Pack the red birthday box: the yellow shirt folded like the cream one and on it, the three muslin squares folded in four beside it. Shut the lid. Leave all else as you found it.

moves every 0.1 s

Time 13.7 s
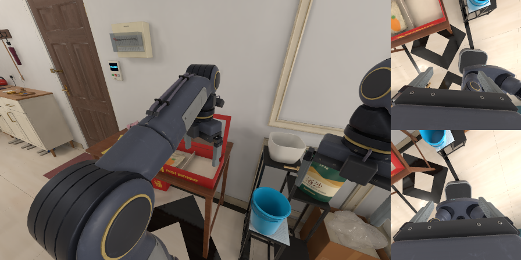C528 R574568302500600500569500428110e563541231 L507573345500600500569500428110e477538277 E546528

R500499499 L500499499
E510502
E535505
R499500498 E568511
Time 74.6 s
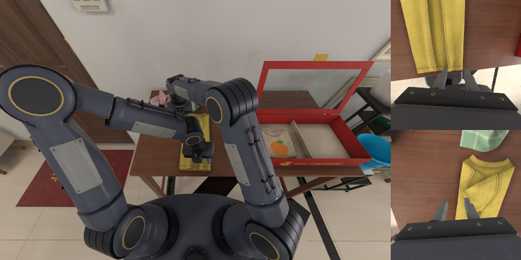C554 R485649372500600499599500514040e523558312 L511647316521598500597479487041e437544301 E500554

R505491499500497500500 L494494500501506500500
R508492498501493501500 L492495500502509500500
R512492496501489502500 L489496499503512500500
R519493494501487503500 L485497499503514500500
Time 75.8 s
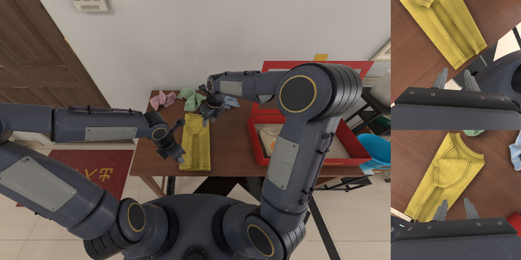C554 R520641362490600501575507566040e556542301 L484643317521598500569485429041e414543283 E500554

R530497482501483503500e526493485 L479499500504518501500
R519498482501484503500 L487499500504517501500
R510499482501484502500 L494500500503516500500
R503500481502486501500 L498500500503514500500
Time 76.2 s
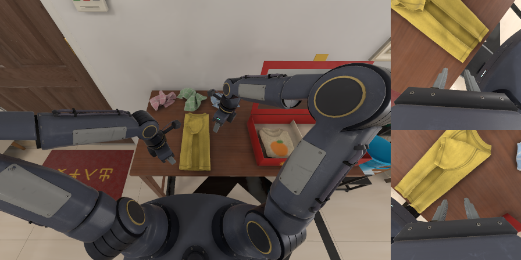C554 R529640354486599500556508582040e565539295 L477642318521598500548490413041e411543279 E500554

R500502479502487501500 L500502499503512500500
R499503478502488502500 L501503498502510500500
R498504477502488502500 L502503499502510500500
R497505477502489501500 L503504500502510500500
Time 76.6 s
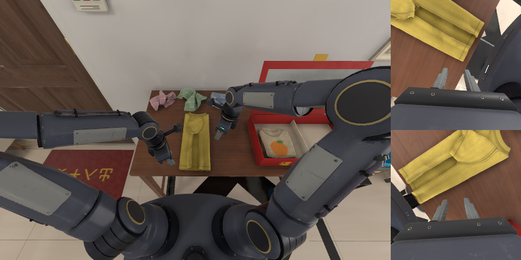C554 R529641345483599500539506592040e569537289 L477644318521598500533493406041e410545281 E500554

R496505476502489501500 L504505499502509500500
R495505477501490501500 L505505499502508500500
R494506477501491501500 L505505499502508500500
R493507478502491501500 L506505499502508500500
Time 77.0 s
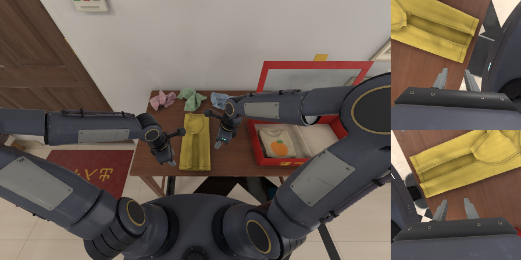C554 R527644336482598500525505597040e571536286 L479646318521598500520495402041e409547285 E500554

R493506479502491501500 L506505499502507500500
R492506480501492501500 L507504499502506500500
R491506481501493501500 L507504499502506501500
R491505483501494501500 L507504499501506501500
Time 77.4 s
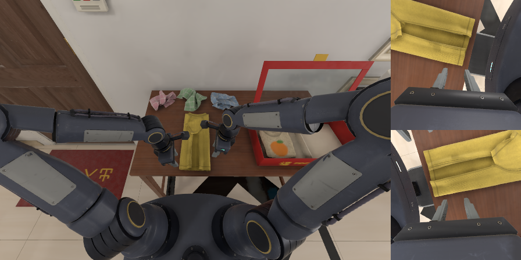C554 R524647328481598500514503599040e571535284 L482648318521598500512498401041e410549290 E500554

R492505484501494501500 L507504499501505500500
R492505484501494501500 L507504500501504500500
R491505485501495501500 L507503499501504500500
R491505486501496500500 L507503500501504500500
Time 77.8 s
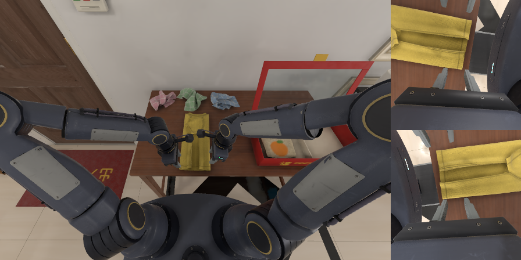C554 R520649321479598500505501600040e570535283 L485650318520598500504499400041e412550294 E500554

R491505486501496500500 L507503499501504500500
R495503492500497501500 L505502499
hold
R500499499500500500500
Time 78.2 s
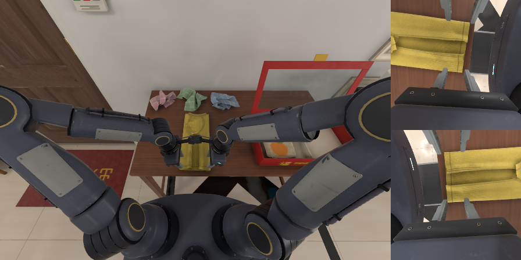C554 R518651318479598499501501600040e569535284 L487651318520598500500500400041e413551297 E500554

hold
hold
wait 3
R499500499 L499499499
hold
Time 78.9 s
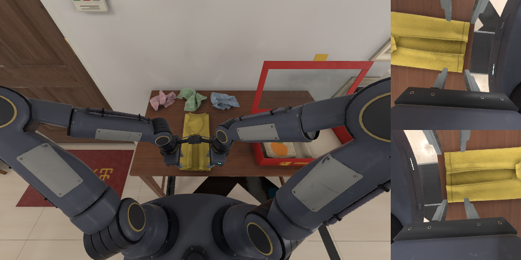C554 R517651317479598500501501600040e569535284 L487651318520598500500500400041e413551297 E500554

hold
hold
R500502500500500499500 L502502500
R498506500 L503506501500500501500
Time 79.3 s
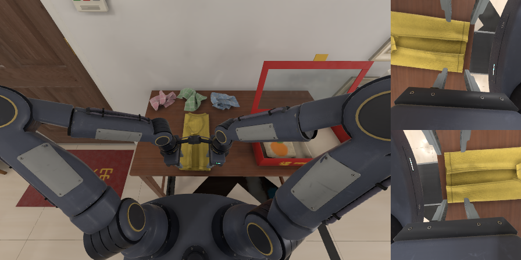C554 R517652318480598499501501600040e569535284 L487652318520598500500500400041e413551297 E500554

R497510500500500497500 L503509501500501503500
R497512500501500496500 L503511501501501504500
R496512499501500496500 L504513501501500504500
R495513499500500497500 L505513501500500504500e511508519
